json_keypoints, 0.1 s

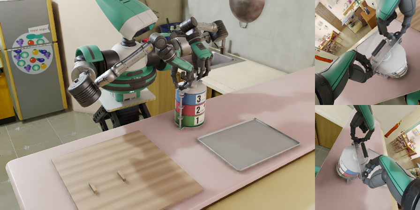R 428 44 207, -1 -1 -100, 29 96 -1, 18, tips 16 31 124, 24 64 126, 6 63 125, -11 43 56, -22 42 51. L 364 191 206, 0 1 -100, -100 -5 0, 14, tips 18 -32 124, 24 -59 125, 6 -63 125, -10 -43 56, -22 -42 51. Base. Camera 1362 -645 701, -76 47 -45, 53 85 -1
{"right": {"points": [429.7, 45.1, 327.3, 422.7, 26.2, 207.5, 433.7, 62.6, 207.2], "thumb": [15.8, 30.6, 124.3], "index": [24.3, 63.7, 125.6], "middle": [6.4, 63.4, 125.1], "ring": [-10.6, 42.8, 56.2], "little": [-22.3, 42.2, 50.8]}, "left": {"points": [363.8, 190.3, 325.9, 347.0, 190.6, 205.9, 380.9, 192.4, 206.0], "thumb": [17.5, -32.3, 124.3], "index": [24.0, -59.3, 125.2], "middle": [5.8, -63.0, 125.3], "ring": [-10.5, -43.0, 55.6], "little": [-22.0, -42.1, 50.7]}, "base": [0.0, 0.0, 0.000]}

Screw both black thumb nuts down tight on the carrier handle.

{"right": {"points": [430.0, 45.2, 327.8, 425.1, 33.3, 207.9, 431.8, 55.6, 207.7], "thumb": [16.2, 38.9, 122.1], "index": [23.0, 60.0, 124.4], "middle": [6.1, 59.6, 123.9], "ring": [-10.7, 43.0, 56.1], "little": [-22.0, 42.2, 50.6]}, "left": {"points": [364.1, 190.4, 325.5, 354.0, 190.7, 205.5, 374.3, 192.5, 205.6], "thumb": [8.9, -48.7, 118.3], "index": [23.5, -54.3, 123.7], "middle": [5.8, -52.5, 120.8], "ring": [-10.7, -43.3, 55.4], "little": [-21.6, -42.0, 51.0]}, "base": [0.1, 0.0, 0.000]}
